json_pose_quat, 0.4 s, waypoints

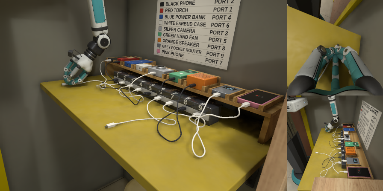R 354 246 24, -61 21 -77, 53 82 -19, 7, tips 0 -12 146, 9 -3 145, 7 9 146, -6 10 146, -10 -5 146. Base. Camera 27 -681 300, 62 71 -34, 77 -64 5
{"arm": {"position": [0.354, 0.246, 0.024], "rotation": [0.341, -0.296, -0.892, -0.004], "gripper": 0.007, "thumb": [0.000, -0.012, 0.146], "index": [0.009, -0.003, 0.145], "middle": [0.007, 0.009, 0.146], "ring": [-0.006, 0.010, 0.146], "little": [-0.010, -0.005, 0.146]}, "base": [0.000, 0.000, 0.000]}

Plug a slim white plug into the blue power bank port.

{"arm": {"position": [0.352, 0.247, 0.037], "rotation": [0.342, -0.300, -0.891, -0.002], "gripper": 0.000, "thumb": [0.000, -0.009, 0.145], "middle": [0.005, 0.007, 0.145], "ring": [-0.007, 0.009, 0.145], "little": [-0.010, -0.003, 0.146]}}
